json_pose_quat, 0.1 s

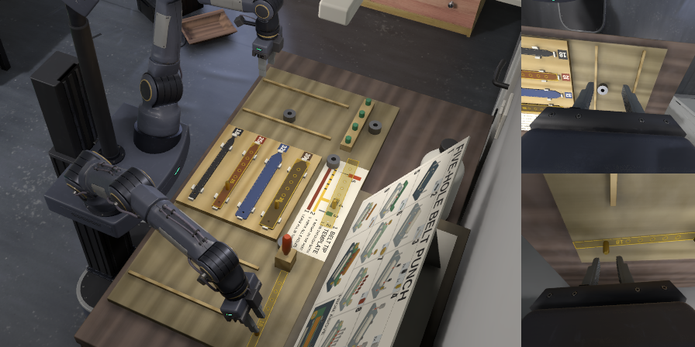R 695 -423 83, 41 1 -91, -5 100 -1, 30. L 386 302 195, 0 0 -100, 0 100 0, 52. Base. Camera 1013 -1100 1524, -27 58 -77, 91 42 1
{"right": {"position": [0.695, -0.423, 0.083], "rotation": [0.208, -0.027, 0.978, 0.002], "gripper": 0.030}, "left": {"position": [0.386, 0.302, 0.195], "rotation": [0.001, 0.002, 1.000, -0.001], "gripper": 0.052}, "base": [0.000, 0.000, 0.000]}

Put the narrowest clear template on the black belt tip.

{"right": {"position": [0.695, -0.425, 0.070], "rotation": [0.211, -0.026, 0.977, 0.004]}, "left": {"position": [0.386, 0.302, 0.194]}}
